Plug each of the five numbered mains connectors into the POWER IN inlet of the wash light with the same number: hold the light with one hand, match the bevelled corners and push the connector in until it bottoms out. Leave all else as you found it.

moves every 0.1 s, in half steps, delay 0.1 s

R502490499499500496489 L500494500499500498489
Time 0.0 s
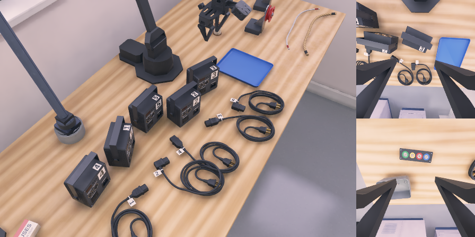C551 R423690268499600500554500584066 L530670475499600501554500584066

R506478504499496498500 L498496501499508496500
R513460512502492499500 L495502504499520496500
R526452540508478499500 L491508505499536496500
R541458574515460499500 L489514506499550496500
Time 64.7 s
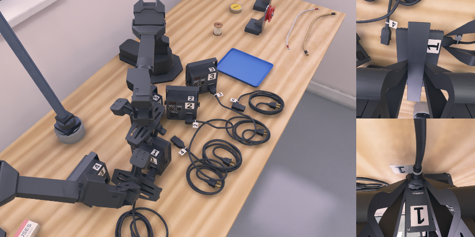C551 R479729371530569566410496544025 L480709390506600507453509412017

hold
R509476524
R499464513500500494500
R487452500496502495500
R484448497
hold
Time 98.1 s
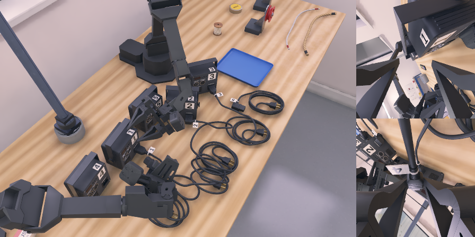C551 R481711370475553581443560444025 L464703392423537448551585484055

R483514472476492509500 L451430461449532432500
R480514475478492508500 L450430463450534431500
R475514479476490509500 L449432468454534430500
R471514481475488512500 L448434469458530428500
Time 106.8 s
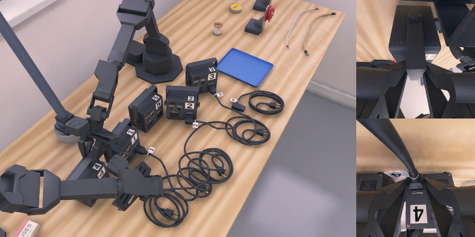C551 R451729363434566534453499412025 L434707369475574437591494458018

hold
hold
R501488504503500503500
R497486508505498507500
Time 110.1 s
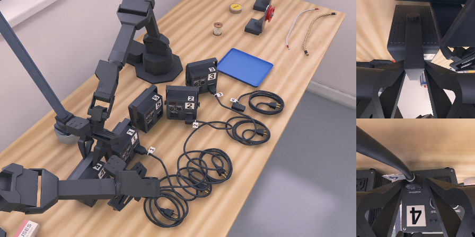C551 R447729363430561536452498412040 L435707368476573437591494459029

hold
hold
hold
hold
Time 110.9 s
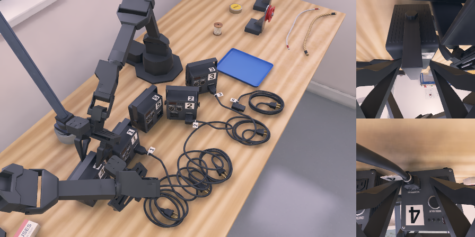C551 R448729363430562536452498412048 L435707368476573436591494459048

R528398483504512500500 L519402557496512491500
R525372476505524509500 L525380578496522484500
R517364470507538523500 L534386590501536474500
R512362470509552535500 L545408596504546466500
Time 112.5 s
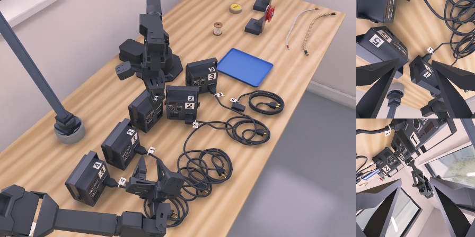C551 R483696370489498599420441490048 L483696421493598483524485404055

R578454513540536566500 L603468613519536482500
R572458509541530564500 L593474606518530485500
R565462508539526558500 L576486587515522488500
R560464507536522550500 L557498566509516490500
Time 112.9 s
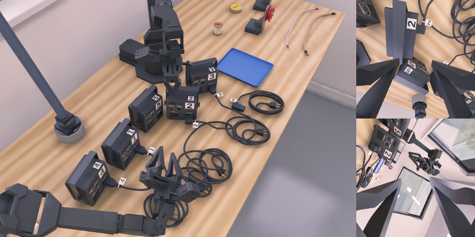C551 R495690372513478597444418489048 L498694437500600496503496400055

R552464508532518539500 L538514543507510495500
R545462506526514529500 L523526528506506498500
R532464505518510514500 L512520515
hold
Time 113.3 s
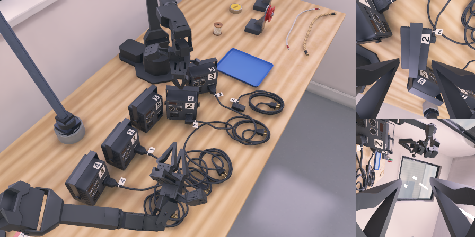C551 R503687372527469591461410481048 L504696444502600502497502400055

L503504503
hold
L503504501
L503522501497502499500
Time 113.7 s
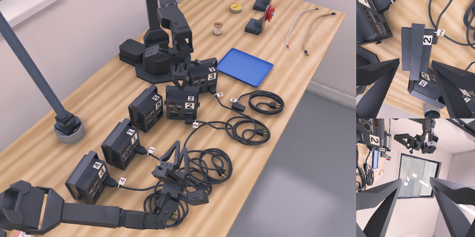C551 R505686373530467589464409479048 L504698445502600502497502400055

L503542501
L503556501497504499500
L503556501
L503542501
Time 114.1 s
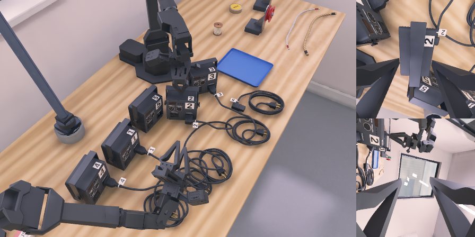C551 R505686373530467589464409479048 L504704445502600501495501400055

hold
L503512501
hold
L503502501500500500460
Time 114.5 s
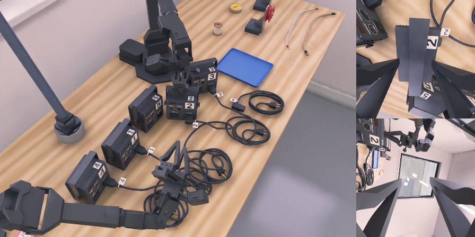C551 R505686373530467589464409479048 L504708445502600501495501400055

L503502501500500500460
L503502501500500500460
L503502501500500500460
hold
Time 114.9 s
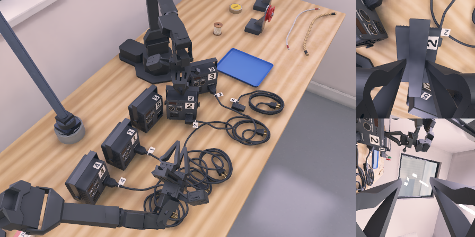C551 R505686373530467589464409479048 L504708445502600501495501400027

hold
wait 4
L511478500495490498500
L518458502490478495500
L524460508490460495500
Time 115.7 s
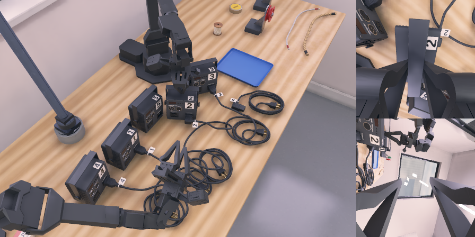C551 R505686373530467589464409479048 L504708445502600501496501400018

L525466510490446495500
L520472501490440495500
L512478493492438497500
L511488494495438498500
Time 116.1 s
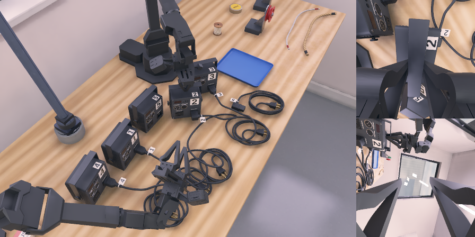C551 R505686373530467589464409479048 L507707447502600501523501403018

L512496498495440498500
L505492502495446498500
L498488507495454498500
L493500509497466499500
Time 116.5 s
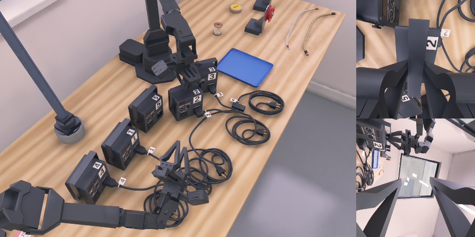C551 R505686373530467589464409479048 L508707447502600501551500414018

L492514507499476498500
L495512504
L496510501499490498500
hold
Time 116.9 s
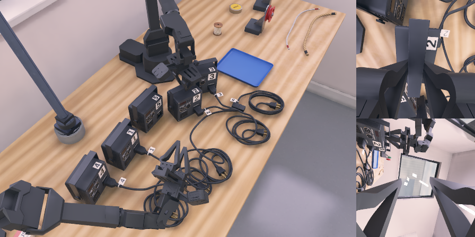C551 R505686373530467589464409479048 L507708448503600501559499419018

hold
L496510501501490502530
hold
hold
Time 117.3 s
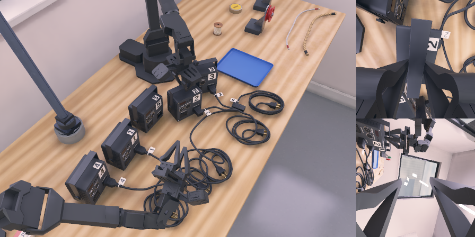C551 R505686373530467589464409479048 L507708448503600501561499421025

hold
hold
hold
hold
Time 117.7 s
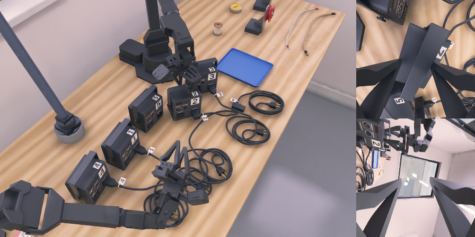C551 R505686373530467589464409479048 L507709448503600502562499422048

hold
hold
hold
L500496500
L505468496497498499500
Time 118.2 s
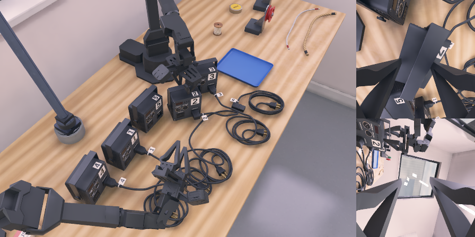C551 R505686373530467589464409479048 L507709448503600502562499422048

L512436491495492498500
L527412486497474499500
L542408482500454500500
L556426483503434501500
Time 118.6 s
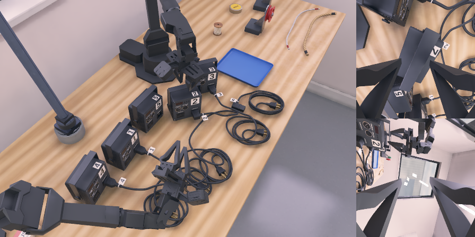C551 R505686373530467589464409479048 L508702447502600503567501426048

L569456485505422502500
L579480483507416502500
L588496479504414500500
L594504477504414499500
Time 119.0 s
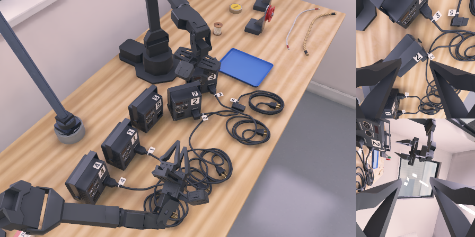C551 R505686373530467589464409479048 L518696445499600507591503459048

L599512478504412499500
L601518483504412499500
L603526489506412500500
L601536496507414502500
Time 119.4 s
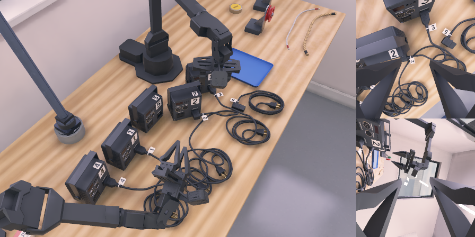C551 R505686373530467589464409479048 L532699443496599509600504506048

L599542503509414501500
L598542510509414501500
L599538514508414499500
L600536516507414497500
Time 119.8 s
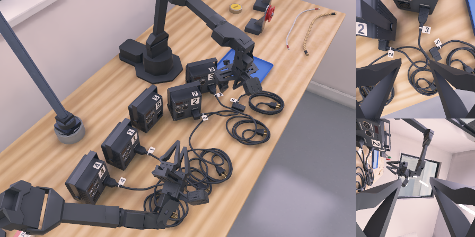C551 R505686373530467589464409479048 L547706443490599512586503551048

L601538513504418494500
L590548513502428495500
L577558512502440493500
L551564511500458496500
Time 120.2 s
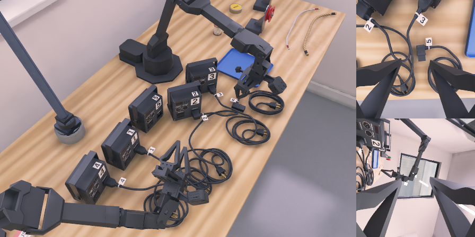C551 R505686373530467589464409479048 L560714446486598511556499583048

L528564511501474497500
L513544506
L502528506
hold
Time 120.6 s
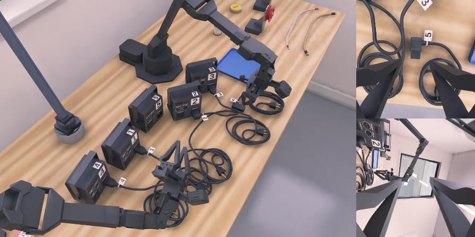C551 R505686373530467589464409479048 L565723448486598510544497590048

hold
L500514500497500499489
L498530501497502497500
L496546501
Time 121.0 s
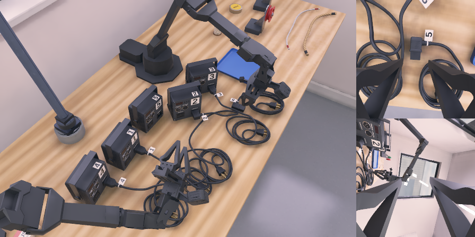C551 R505686373530467589464409479048 L565725448486598510544497590039

L494552502497504497500
L494548500
L496538500
L497524499
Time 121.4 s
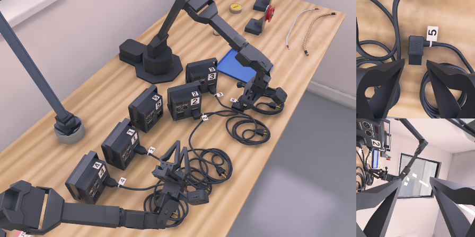C551 R505686373530467589464409479048 L564733448487599509545498589037

hold
hold
hold
L499500498497500499463
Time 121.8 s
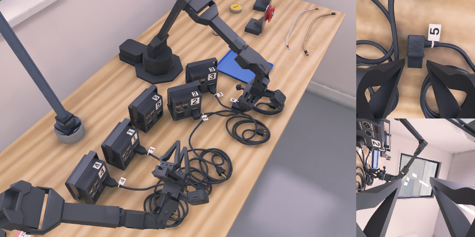C551 R505686373530467589464409479048 L564735448487599509545498589037

hold
hold
L499496498
hold
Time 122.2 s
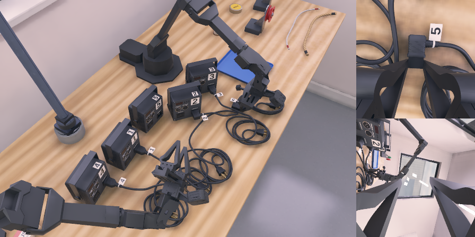C551 R505686373530467589464409479048 L564736448487599508545498589023

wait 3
R497458503502504495507 L505452496497500497500
R496440506503506492500 L510406492493500494500
R497438510504510494500 L507362489490500495500
R498434511505512496500 L499330485484500497500
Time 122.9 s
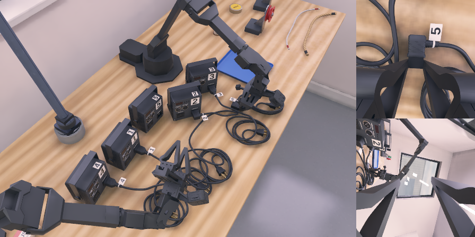C551 R505687373532467589465409479055 L563735449485598510545498589022

R500432513505514496500 L466338477471502513500
R503436514504516499500 L430366467457502529500
R503438514504516499500 L406402450443502541500
R501440515504514499500 L398430438433500544500
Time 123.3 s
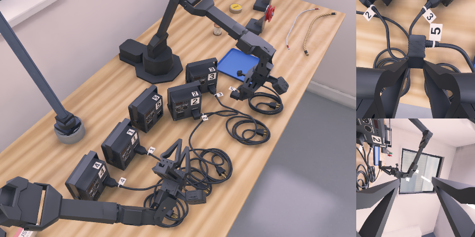C551 R507687375539468586467408480055 L559717446477597501545510589022

R500438513503512497500 L397448430426496543500
R500438511502512495500 L404454421423492540500
R500438511502512495500 L419448409420486530500
R500438511503512497500 L432440399416482521500
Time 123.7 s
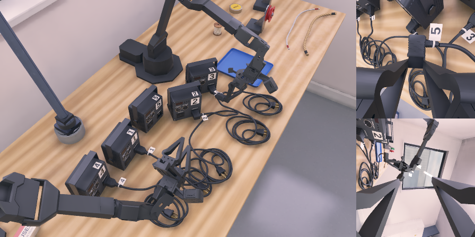C551 R508688376545470584470406482055 L545712438455585473539545580022

R500438513504514499500 L445430384414478505500
R500440513503516501500 L454420372415476489500
R498440511503518501500 L455414369421474483500
R495442510503518501500 L452412377427474483500
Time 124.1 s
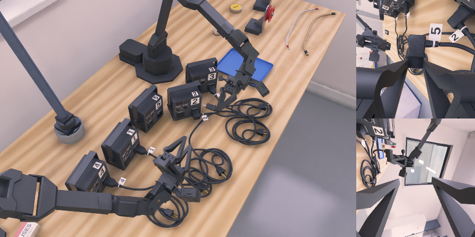C551 R510690378553473580474405484055 L534707420451557434525582552022

R495442508503516501500 L449416398434472491500
R494442507503514501500 L449420417444470498500
R496440506502512499500 L456426435450468504500
R498442507501510497500 L461430448457466505500
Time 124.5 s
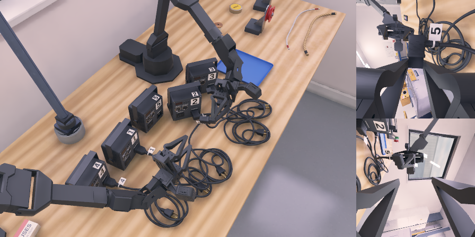C551 R510692380562477575480403487055 L527699402465533412524594526022

R504458511501506497500 L469436458465468505500
R509472514501504497500 L475440467471470502500
R509472514503502497500 L480444475477474500500
R511472513 L482448481480480499500
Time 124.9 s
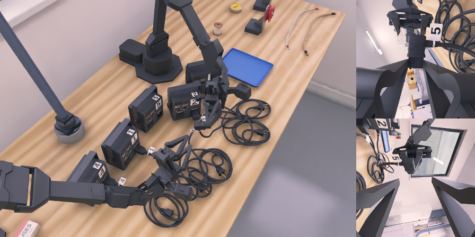C551 R511693381566480573483402489055 L523694395480516403518598513022

L487452488
hold
hold
L494462502492498495500
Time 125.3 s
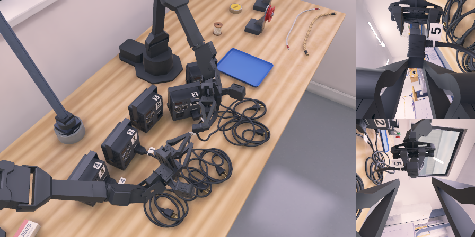C551 R512693382566480572483402488055 L521692392488511401515598509022

hold
hold
R512476515503502497500
R523474528504502499500
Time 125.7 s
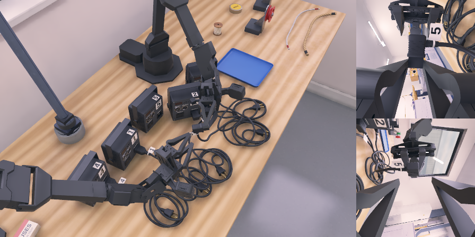C551 R512693382566480572483402488055 L521692392489511401516598509022

R532472539
R534472545
R530470540503500497500
R525472533
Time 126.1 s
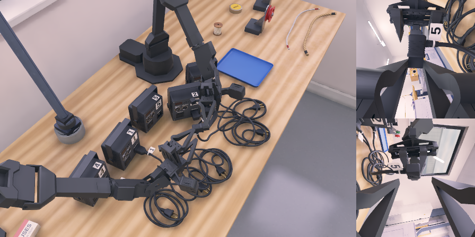C551 R515692386567480571484402488055 L521692392489511401516598509022

hold
R509474512502500495500
hold
hold
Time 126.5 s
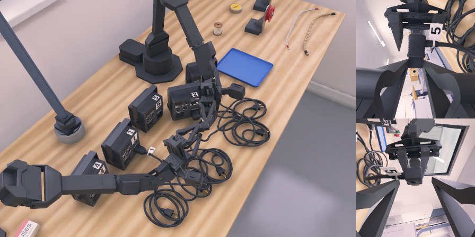C551 R519691390567480571484402487055 L521692392489511401516598509022

R501474504502500495460
R501476504502500495460
R501474504502500495460
R501472504502500495460
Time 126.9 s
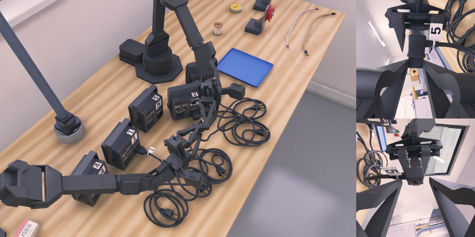C551 R519692390567480571484402487042 L521692392489511401516598509022

R500470504502500495467
R500472504
hold
hold
L494464500492500497528
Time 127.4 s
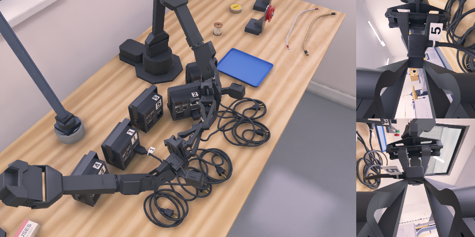C551 R519692390567480571484402487026 L522692392489511401516598509022

hold
hold
hold
hold
